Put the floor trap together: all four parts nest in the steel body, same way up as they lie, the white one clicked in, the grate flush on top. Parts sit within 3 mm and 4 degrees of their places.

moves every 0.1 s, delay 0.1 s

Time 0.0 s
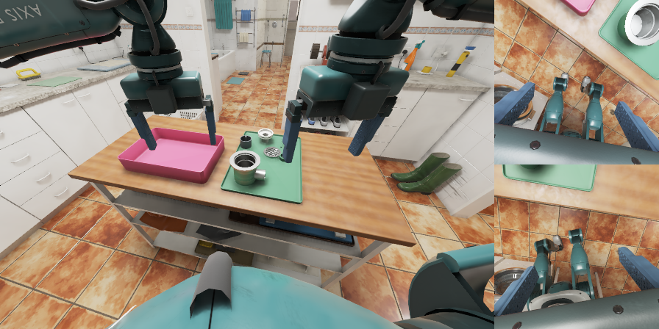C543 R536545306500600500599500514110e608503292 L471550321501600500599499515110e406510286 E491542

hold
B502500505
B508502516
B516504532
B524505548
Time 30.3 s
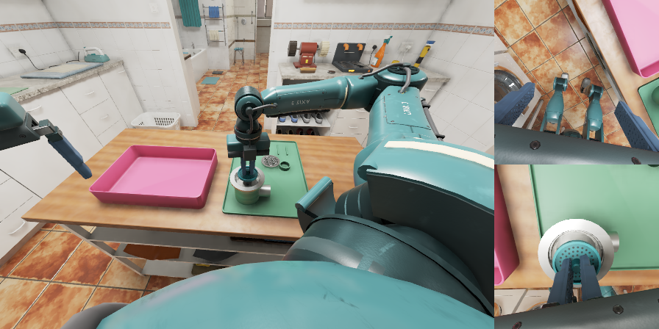C543 R505594342500600499599500511011e580531341 L427550288501600500575499567110e392510223 E458543

R499517500
R500516500
R500512500
R500509500
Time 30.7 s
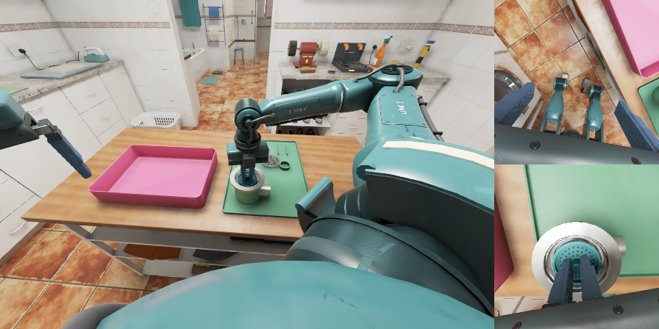C543 R504600342500600500599500511011e578532341 L427550288501600500575499567110e392510223 E458543

R500507500
R500504500
hold
hold
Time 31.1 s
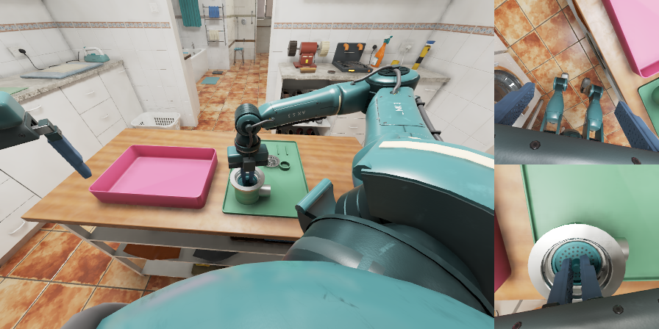C543 R504603342500600501599500511011e578533342 L427550288501600500575499567110e392510224 E458543

R500501500500500500511
hold
hold
hold
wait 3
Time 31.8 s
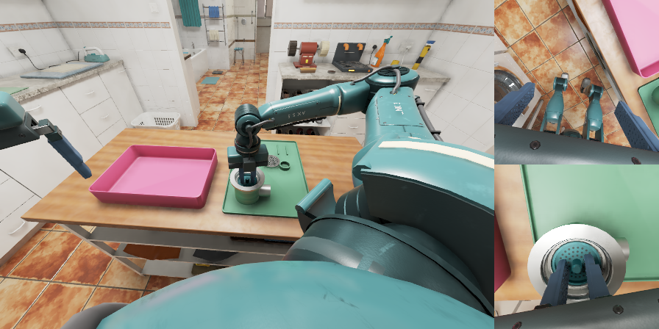C543 R504603342500600500599500511022e578533342 L427550288501600500575499567110e392510223 E458543

hold
R500493500
R500484501
R503472505
R506465510499501500500
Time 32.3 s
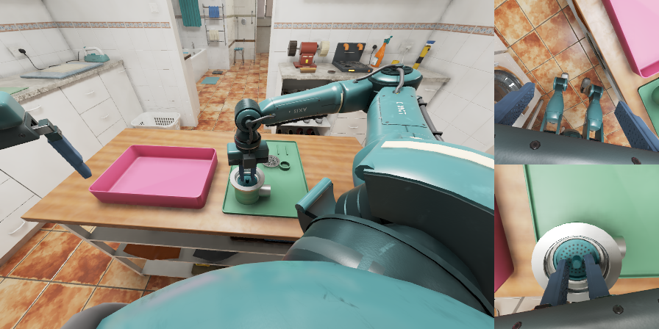C543 R505599342500600500599500511022e578532341 L427550288501600500575499567110e392510223 E458543

R509471515499504500500
R512483520500508499540
R513493522500513499540
R513498522500517500540
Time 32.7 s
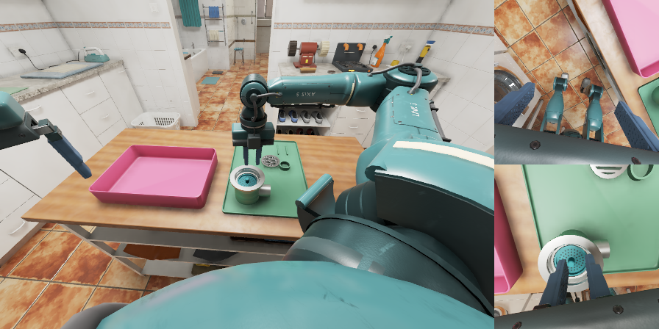C543 R509588349500600500600500503028e583531339 L427550288501600500575499567110e392510223 E458543

R513500522500519500540
R513502522500519500540
R512503521500518500540
R512504521500519499500
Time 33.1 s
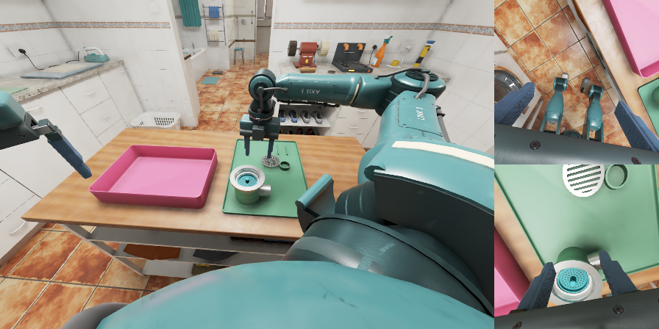C543 R514588358500600499597500476064e586533337 L427550288501600500575499567110e392510223 E458543

R513505521500519499500
R513506521501518500500
R512506521501518500500
R512507520500519500500e502498498
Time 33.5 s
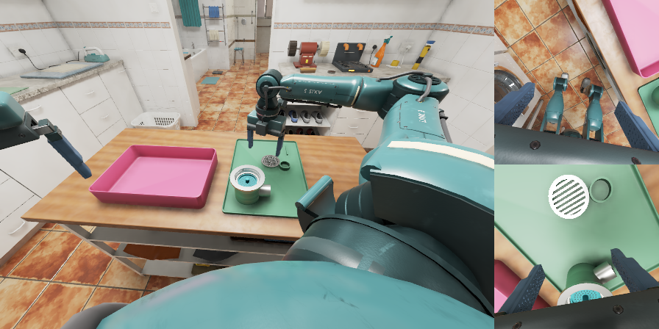C543 R520591367500600499587500451091e588535336 L427550288501600500575499567110e392510223 E458543

R512508520500519500500
R512509520501518500500
R511512519500518500500
R510514518500518500500
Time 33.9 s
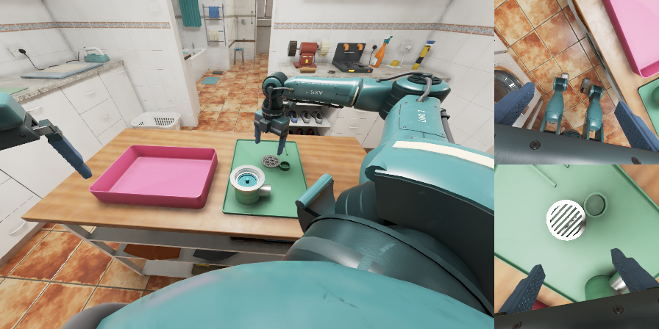C543 R525594375500600500570500429091e588535335 L427550288501600500575499567110e392510223 E458543

R509516516500519500500
R509517514500519500500
R507520512500518500500
R506521509500517499500
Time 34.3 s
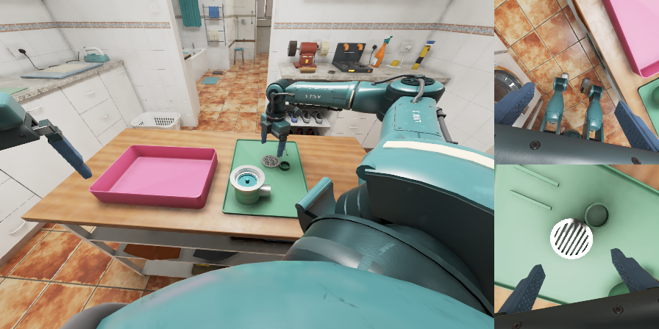C543 R529601382500600499548499412091e587536336 L427550288501600500575499567110e392510223 E458543

R503520506501516499500
R501516503501513500500
R500509500
R500503500500502500500
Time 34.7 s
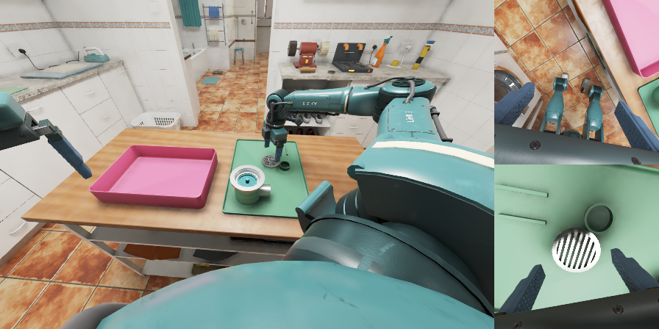C543 R530609384500600500529499404091e586537337 L427550288501600500575499567110e392510223 E458543

R500500500
hold
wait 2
R500507500
R500514499
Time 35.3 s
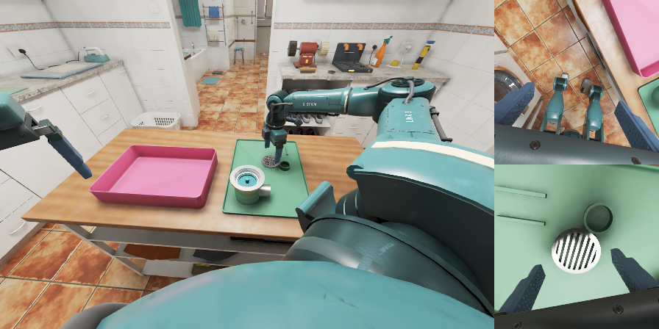C543 R530609384500600500528499404091e586537337 L427550288501600500575499567110e392510223 E458543

R501518499
R501518500501500501500
R501516500
R500512500
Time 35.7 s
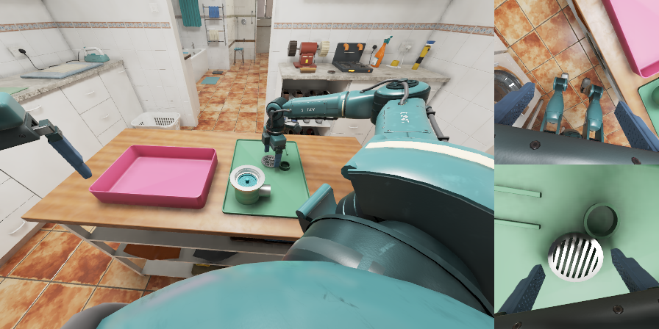C543 R530616384500600500528500404091e585538338 L427550288501600500575499567110e392510223 E458543

R500507500
hold
hold
R500500500500500500460
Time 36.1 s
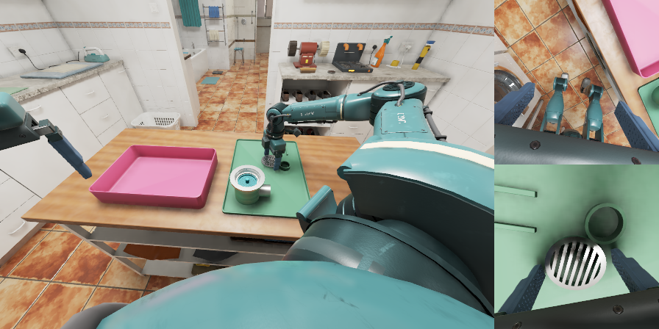C543 R530619384500600500528500404091e584539338 L427550288501600500575499567110e392510223 E458543

R499500500500500500460
R499500500500500500460
R500500499499500500460
R500500499499500500490
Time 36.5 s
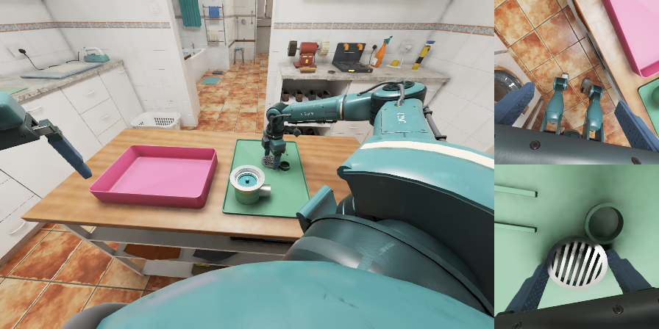C543 R530619384500600500528501404079e584539338 L427550288501600500575499567110e392510223 E458543

R500500500500500500490
R500500500500500500490
hold
hold
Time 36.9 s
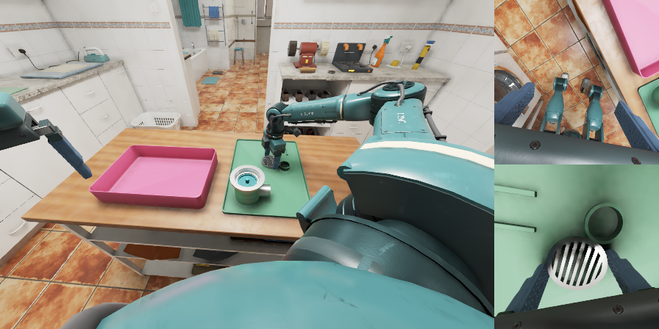C543 R530619384500600500528500404078e584539338 L427550288501600500575499567110e392510223 E458543

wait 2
R500494500
R500486500
R499473499
R497462496
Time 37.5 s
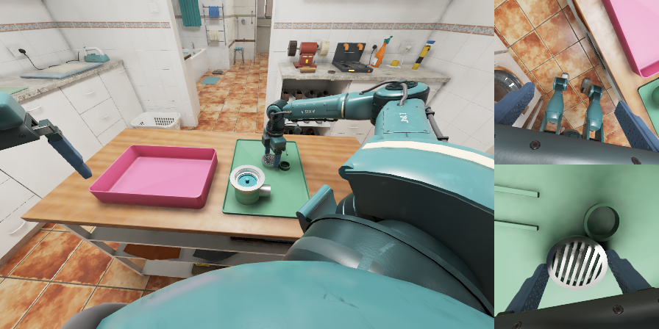C543 R530615384500600500528500404078e585538338 L427550288501600500575499567110e392510223 E458543

R493457489
R489458481500500499500e505491495
R483464472
R478473465
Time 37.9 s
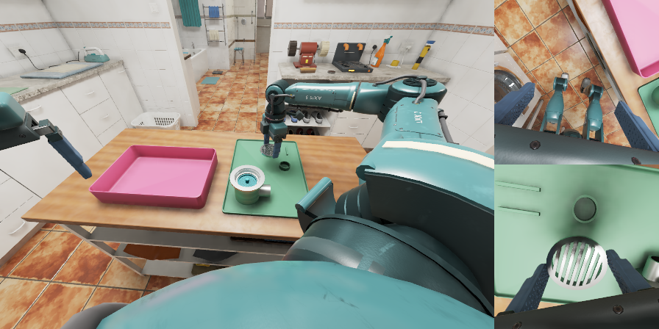C543 R527598378500600500528500404078e588536336 L427550288501600500575499567110e392510223 E458543

R476484460
R475491457
R474496456
R474499456
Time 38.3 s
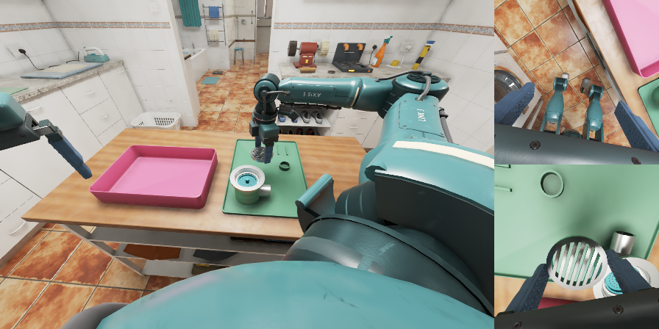C543 R516592361500600501528500404078e587534336 L427550288501600500575499567110e392510223 E458543

R475501459
R478501463e485489508
R484500473e488490506
R490500483
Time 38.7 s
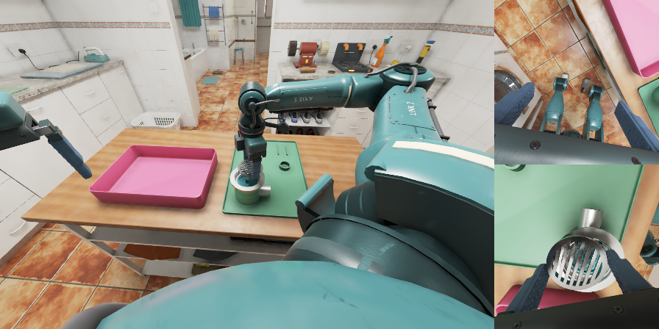C543 R506592345500600500528500404078e582531339 L427550288501600500575500567110e392510223 E458543

R496500492
hold
hold
hold
R500504500
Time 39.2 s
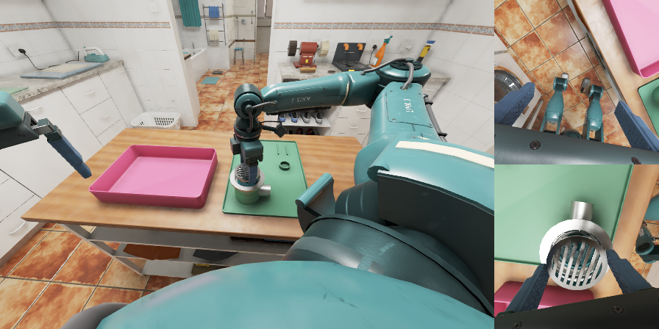C543 R505592342500600500528500404078e579529340 L427550288501600500575499567110e392510223 E458543

R500508500
R500509500
R499508500
R500508500
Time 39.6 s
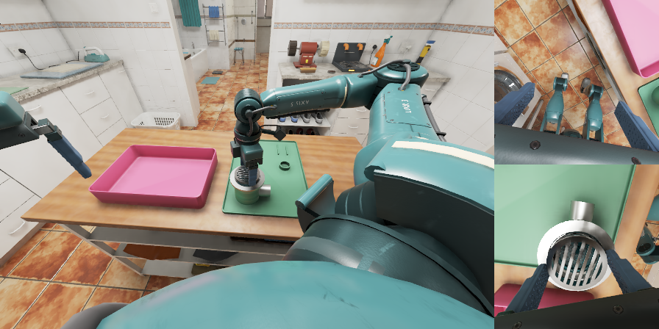C543 R505595342500600500528500404078e579530341 L427550288501600500575499567110e392510223 E458543

R500507500
R500504500
hold
hold
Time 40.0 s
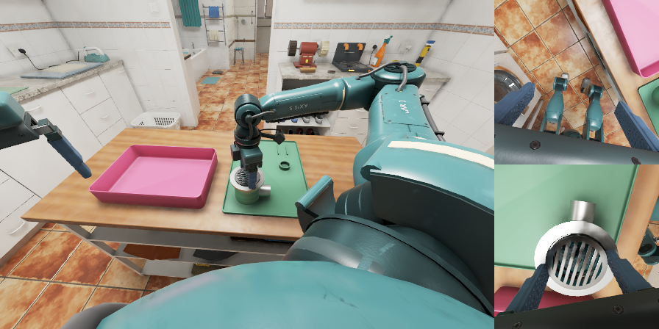C543 R505597342500600500528500404078e579531341 L427550288501600500575499567110e392510223 E458543

R500500500500500500511
hold
hold
hold
R500499500500500500520
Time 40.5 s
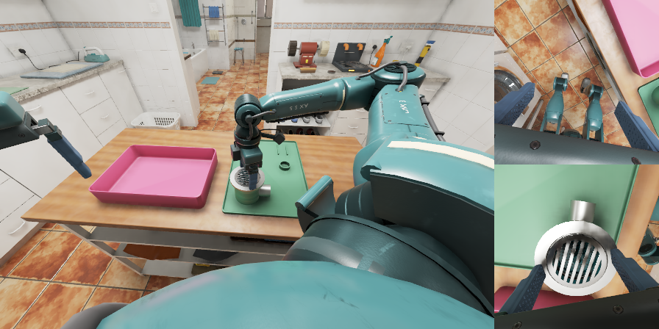C543 R505597342500600500528500404089e579531341 L427550288501600500575499567110e392510223 E458543

R500494500
R500487500
R499475500
R497464500
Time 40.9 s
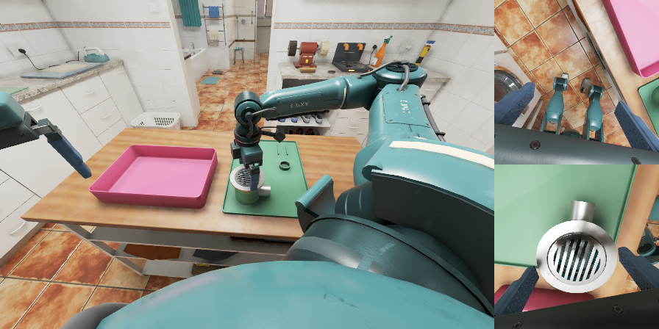C543 R505595342500600500528500404109e579530341 L427550288501600500575499567110e392510223 E458543

R495458499
R494460498
R495470498
R496482499
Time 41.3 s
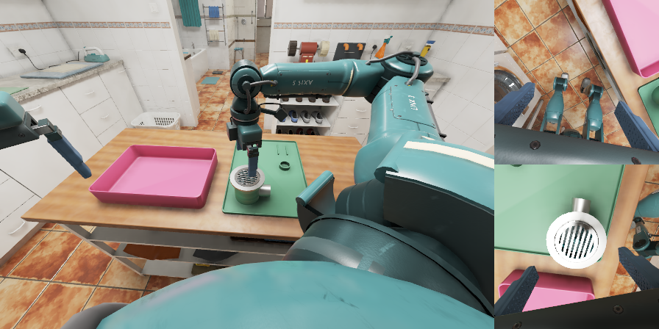C543 R503578341500600500528500404109e578526341 L427550288501600500575499567110e392510223 E458543

R498492500
hold
hold
R500500500
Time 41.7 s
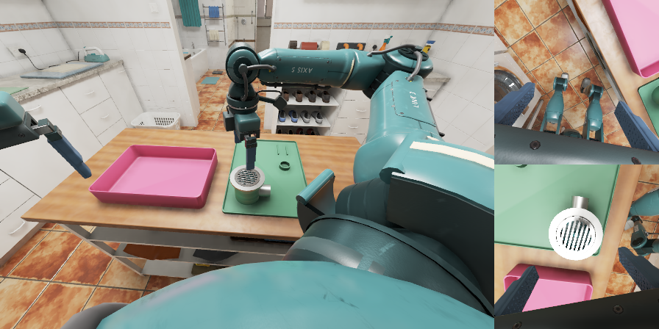C543 R502573341500600500528500404109e577524341 L427550288501600500575499567110e392510223 E458543

hold
hold
hold
hold
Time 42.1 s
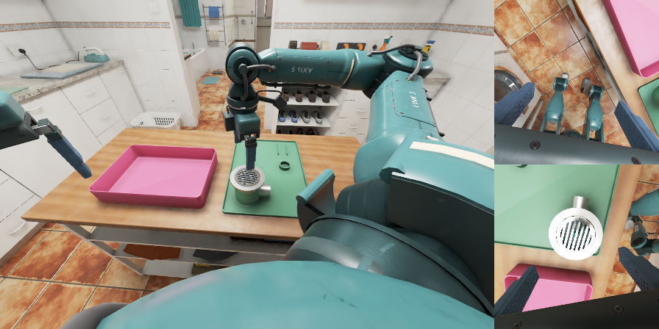C543 R502573341500600500528500404109e577524341 L427550288501600500575499567110e392510223 E458543

hold
hold
hold
hold
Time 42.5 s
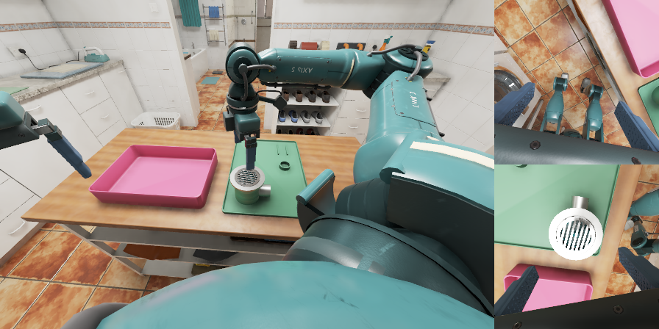C543 R502573341500600500528500404109e577524341 L427550288501600500575499567110e392510223 E458543

done
